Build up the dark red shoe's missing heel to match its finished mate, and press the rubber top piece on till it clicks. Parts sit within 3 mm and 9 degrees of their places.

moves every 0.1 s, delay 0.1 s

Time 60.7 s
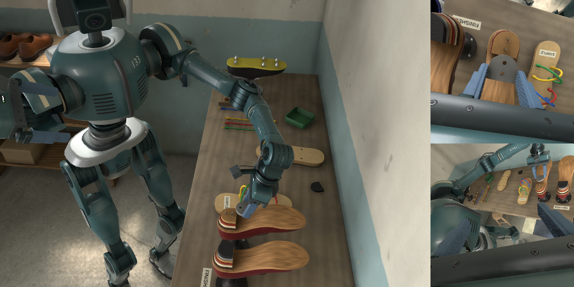C540 R424616412571550550538533414110e337645397 L526708425469595504511500599046e528662496

L481501502499500501500
L478503503
L483504502
L489505501
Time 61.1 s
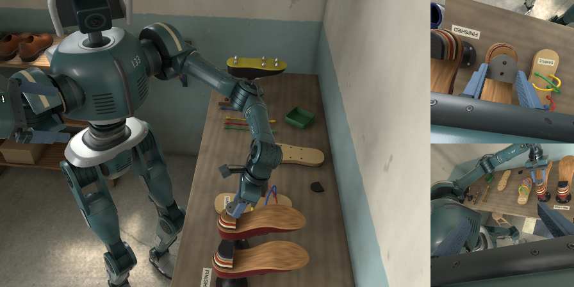C540 R424616412571550550538533414110e337645397 L518708426469595503511501599046e528664498

L495506501
L499507500
L500509500
L500511500
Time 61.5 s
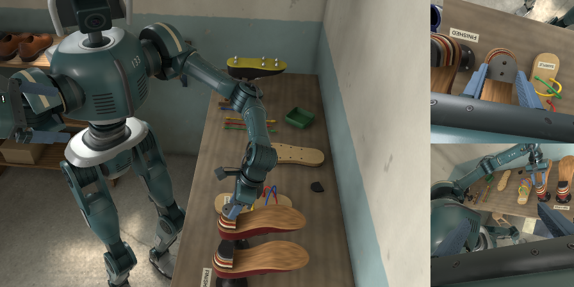C540 R424616412571550550538533414110e337645397 L516711426468595503511500599046e528666499

L500510500
L500507500
hold
L500501500
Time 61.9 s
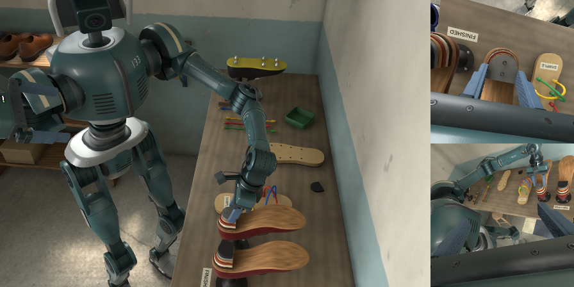C540 R424616412571550550538533414110e337645397 L516714426468595503511501599046e528668499

hold
hold
L500501500500500500516
hold
hold
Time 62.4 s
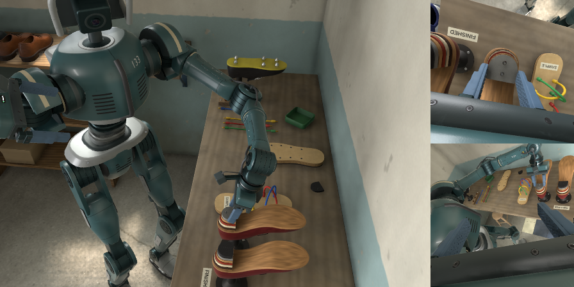C540 R424616412571550550538533414110e337645397 L516714426468595503511501599050e528668499

hold
L501495501
L503488502500498499500
L512481508500493497500
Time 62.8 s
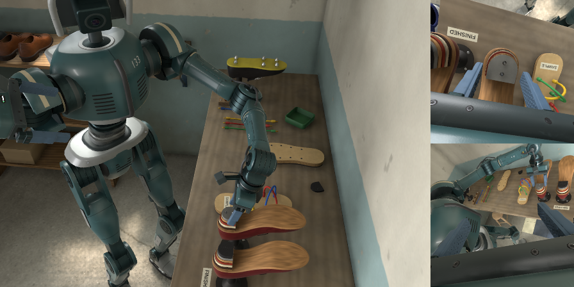C540 R424616412571550550538533414110e337645397 L516714426468595503511501599062e528668499

L526477519499485494500
L540482528497479490500
L548492533494474487500
L548502534492472485500
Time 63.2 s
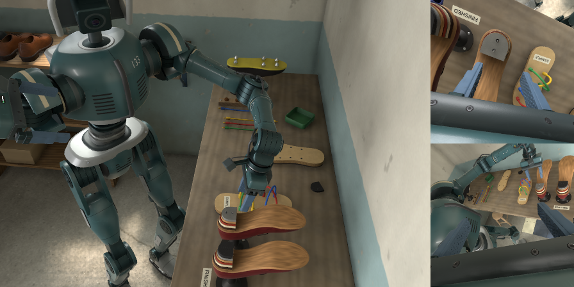C540 R424616412571550550538533414110e337645397 L527706433477597496492503600062e535664510

L548507533491471483500
L545509531492471484500
L546511532492469486500
L545515533493468491500
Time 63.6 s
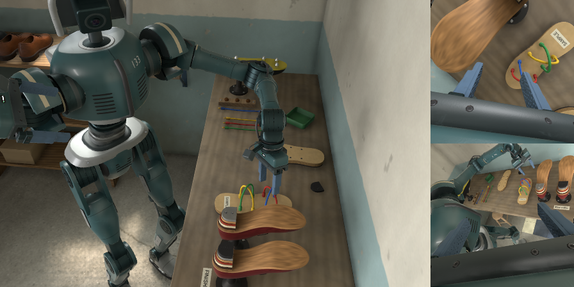C540 R424616412571550550538533414110e337645397 L547708447506598480454520586062e540665532

L546518535494467497500
L544520536494467504500
L542521536494468510500
L540524535493469514500
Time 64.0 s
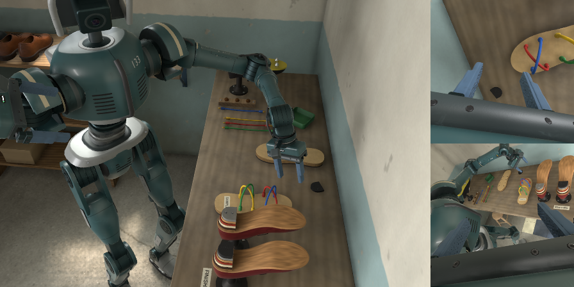C540 R424616412571550550538533414110e337645397 L566715462522595478421530553062e540666547

L540526534492470517500
L539528533490472516500
L540531532489473514500
L536533529490476510500
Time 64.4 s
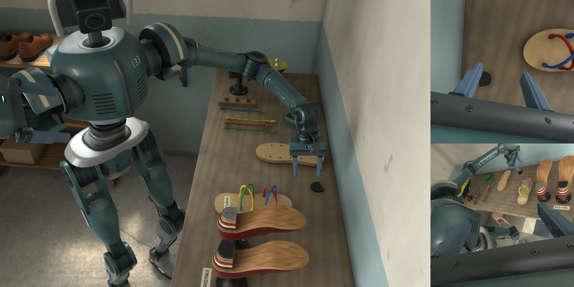C540 R424616412571550550538533414110e337645397 L583726476510596474401513511062e538668554

L530533524492480507500
L521529517494485504500
L511521508496491501500
L504513503498496500500
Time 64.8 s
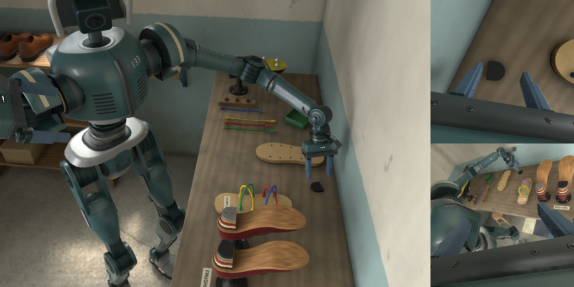C540 R424616412571550550538533414110e337645397 L596739487508593464402500480062e536673555

hold
L501501500
hold
hold
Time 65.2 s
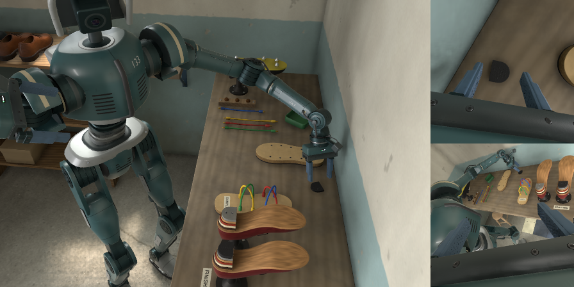C540 R424616412571550550538533414110e337645397 L597742488509592463403500476062e536675554

L499509501
L499518501501500500500
L498524501501499500500
L499523501
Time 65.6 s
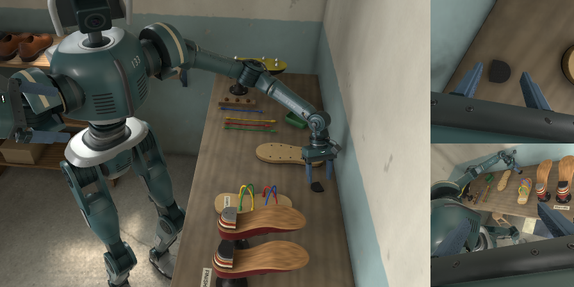C540 R424616412571550550538533414110e337645397 L597746488509593463403500476062e535676553

L499519501
L500512500
hold
L500502500
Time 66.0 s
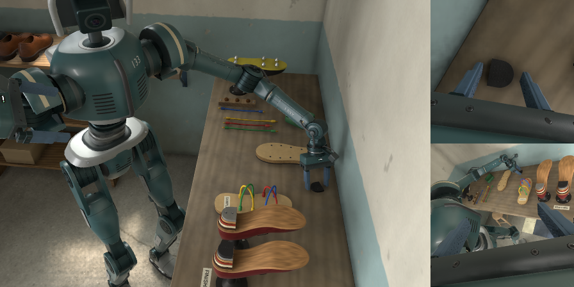C540 R424616412571550550538533414110e337645397 L597754488509593464403500475062e534679550

L500500500
hold
L500500500501500500460
L500500500501500500460
L500500500500500500460
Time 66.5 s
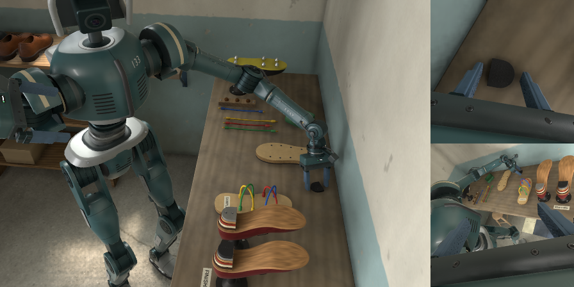C540 R424616412571550550538533414110e337645397 L597754488509593464403500475061e534680550

L500500500500500500460
L500500500500500500460
L500500500500500500490
L500498500500500500490
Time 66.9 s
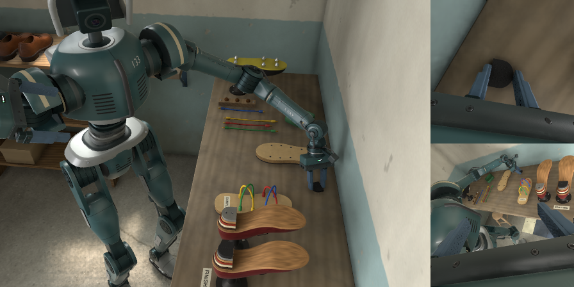C540 R424616412571550550538533414110e337645397 L597754488509593464403500475035e534679550

L500491500500500500490
L500481500500500500490
L500465500
L498452498
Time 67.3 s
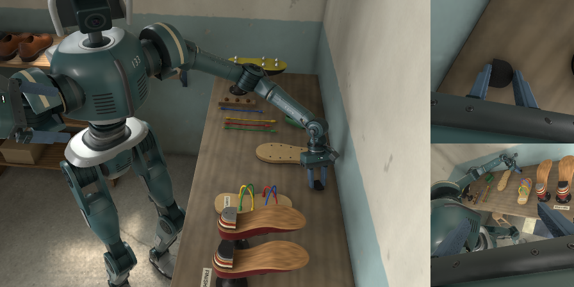C540 R424616412571550550538533414110e337645397 L597750488509593465403500475035e535678552

L487449490501501499500
L473456481502503498500
L462465474504504495500
L457471471507505493500
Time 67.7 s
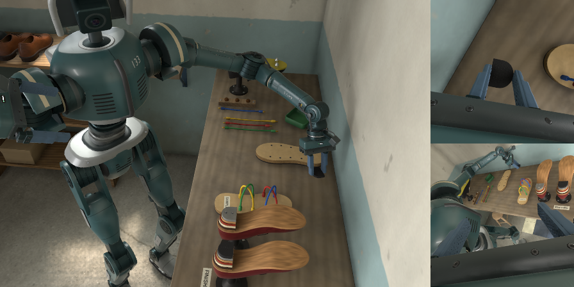C540 R424616412571550550538533414110e337645397 L591731484511593466403503477035e536670559

L455477470508505491500
L454478467508505490500
L453481467506505492500
L452481466503506495500
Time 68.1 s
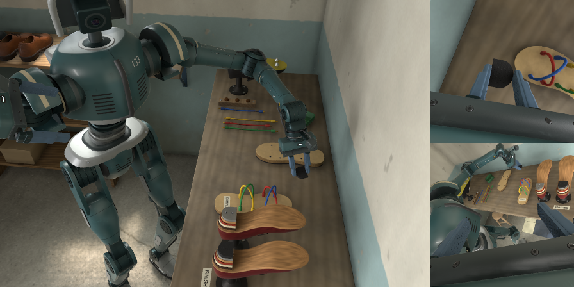C540 R424616412571550550538533414110e337645397 L573720472521595475403517485035e538668557

L450482465500507501500
L448484465497508506500
L446485464494509510500
L446486464493510512500
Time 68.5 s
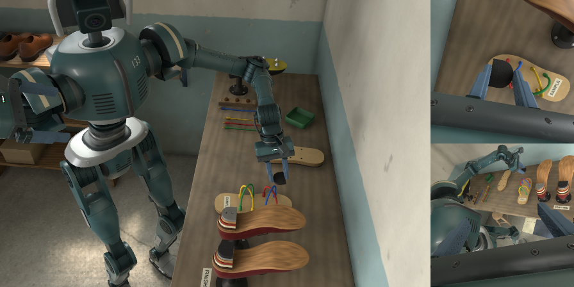C540 R424616412571550550538533414110e337645397 L552713457519595474402518495035e539669546

L447487464494509511500
L448488465495507509500
L452491468497506506500
L460496473498505504500
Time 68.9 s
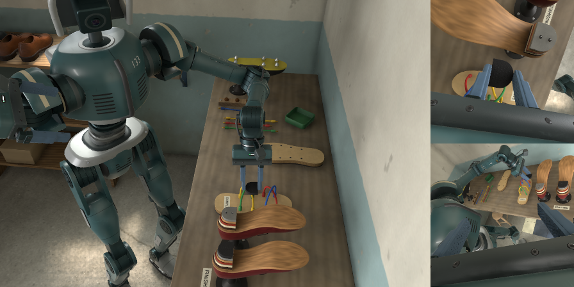C540 R424616412571550550538533414110e337645397 L529707442501594465400503506035e538672534

L472501481
L484504489499501501500
L494503496
L498502499
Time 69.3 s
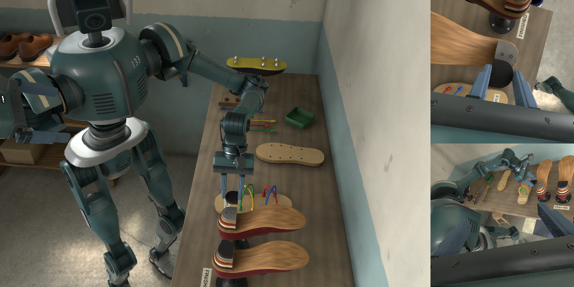C540 R424616412571550550538533414110e337645397 L516707433496593463401500511035e536674524

hold
L500500500
L500500499
L500500495
L499500491500501499500
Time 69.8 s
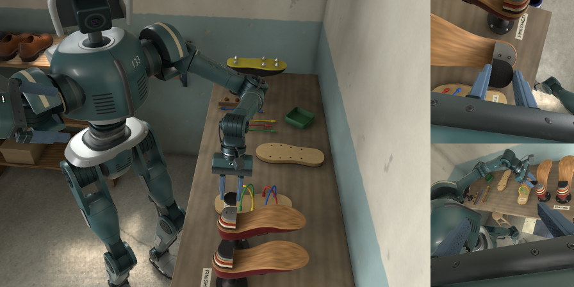C540 R424616412571550550538533414110e337645397 L516707433496593463401500511035e536675524

L499502485
L499504482500501499500
L499505486
L499505493
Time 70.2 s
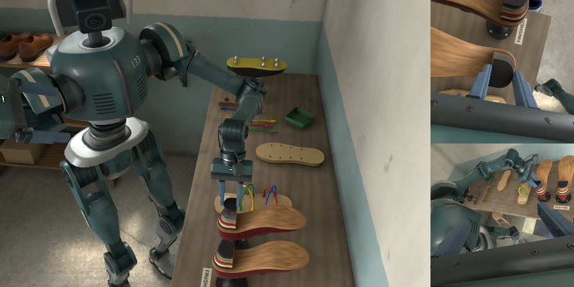C540 R424616412571550550538533414110e337645397 L515708427496593463401501512035e534675519

L500506498500500499500
L500507500
L500508500
L500508500
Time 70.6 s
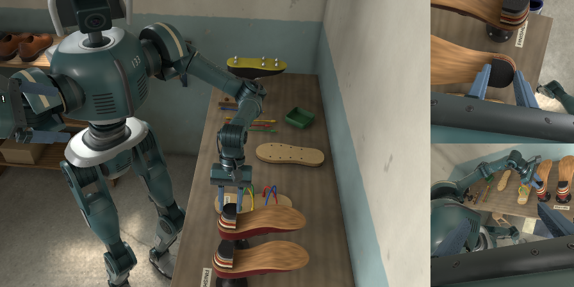C540 R424616412571550550538533414110e337645397 L515710426497593463401502512038e533676517

L500508500
L500508500
L500512500
L500515500
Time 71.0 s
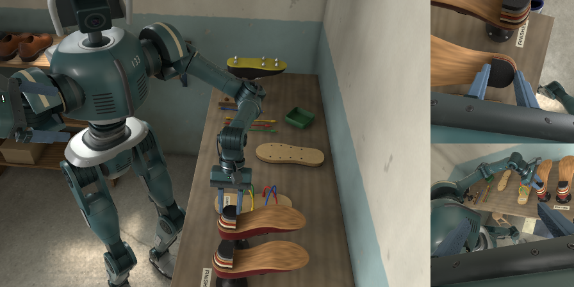C540 R424616412571550550538533414110e337645397 L515712426497593463401502512039e533676518

hold
L500515501
hold
hold
L500520500
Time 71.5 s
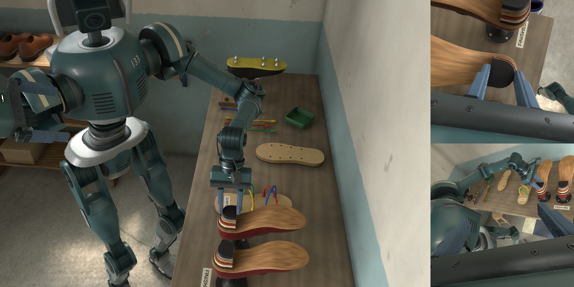C540 R424616413571550550538533413110e337645397 L515712426497592462401502512039e533677518

L500524500
L500525501
L500522500
L500517500
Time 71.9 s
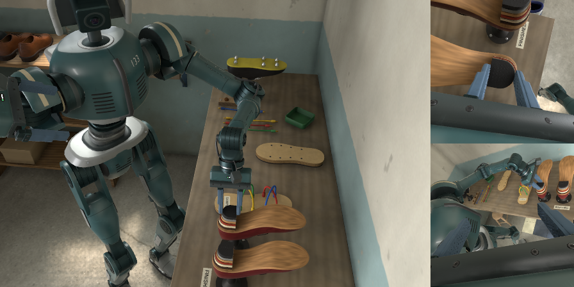C540 R424616413571550550538532413110e337645397 L515713426498592460401503512039e533677518

L500510500
L500505500
L500500500502500501500
L500497500
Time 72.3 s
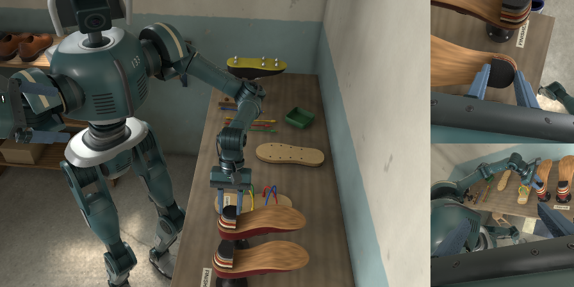C540 R424617412571550550538533414110e337645397 L515713426498593462401502512039e533677518

L500495500
hold
hold
L500497500500500501526
